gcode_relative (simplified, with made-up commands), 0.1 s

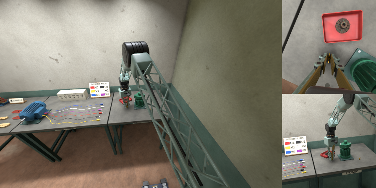R 917 280 28, 0 0 -100, 37 -93 0, 16. Camera 68 201 802, 81 -9 -58, -11 -99 0

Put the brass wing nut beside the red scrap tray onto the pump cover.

G91 G1 X0.1 Y-0.9 Z18.1 A0.0 B0.0 C0.5 S0.0
